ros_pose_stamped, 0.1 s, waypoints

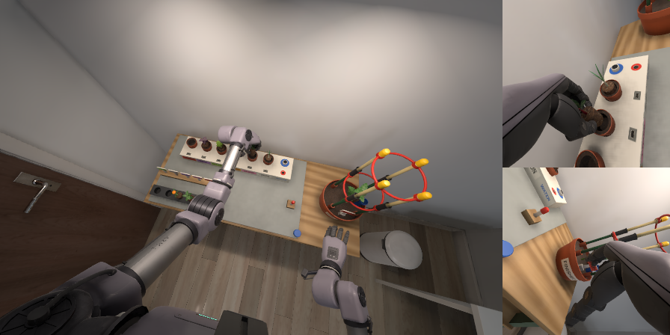R 281 -314 171, 24 -51 -83, 97 11 21, 96, tips 15 -12 123, 26 105 124, 5 106 125, -16 106 122, -40 102 103. L 636 106 158, -1 0 -100, -70 71 1, 25, tips 15 -26 124, 22 -66 125, 5 -66 125, -12 -62 122, -31 -62 109. Base. Camera 217 14 924, 39 9 -92, 23 -97 0
right_pose: {position: {x: 0.2810, y: -0.3136, z: 0.1708}, orientation: {x: 0.659, y: 0.693, z: -0.106, w: 0.274}}
right_gripper: {position: 0.0960}
right_thumb: {thumb_x: 0.0150, thumb_y: -0.0121, thumb_z: 0.1231}
right_index: {index_x: 0.0259, index_y: 0.1054, index_z: 0.1244}
right_middle: {middle_x: 0.0050, middle_y: 0.1063, middle_z: 0.1253}
right_ring: {ring_x: -0.0161, ring_y: 0.1062, ring_z: 0.1217}
right_little: {little_x: -0.0397, little_y: 0.1020, little_z: 0.1032}
left_pose: {position: {x: 0.6365, y: 0.1065, z: 0.1576}, orientation: {x: 0.381, y: -0.925, z: -0.002, w: 0.003}}
left_gripper: {position: 0.0249}
left_thumb: {thumb_x: 0.0153, thumb_y: -0.0261, thumb_z: 0.1237}
left_index: {index_x: 0.0222, index_y: -0.0660, index_z: 0.1251}
left_middle: {middle_x: 0.0050, middle_y: -0.0660, middle_z: 0.1247}
left_ring: {ring_x: -0.0121, ring_y: -0.0616, ring_z: 0.1221}
left_little: {little_x: -0.0313, little_y: -0.0624, little_z: 0.1092}
base: {forward: 0.0000, left: 0.0000, turn_left: 0.000}

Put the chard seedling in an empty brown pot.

right_pose: {position: {x: 0.2807, y: -0.3138, z: 0.1709}, orientation: {x: 0.660, y: 0.692, z: -0.107, w: 0.273}}
left_pose: {position: {x: 0.6369, y: 0.1061, z: 0.1546}, orientation: {x: 0.381, y: -0.924, z: -0.001, w: 0.002}}
left_gripper: {position: 0.0109}
left_thumb: {thumb_x: 0.0160, thumb_y: -0.0307, thumb_z: 0.1229}
left_index: {index_x: 0.0223, index_y: -0.0634, index_z: 0.1245}
left_middle: {middle_x: 0.0050, middle_y: -0.0647, middle_z: 0.1249}
left_little: {little_x: -0.0315, little_y: -0.0624, little_z: 0.1092}
base: {forward: -0.0002, left: -0.0002, turn_left: 0.000}
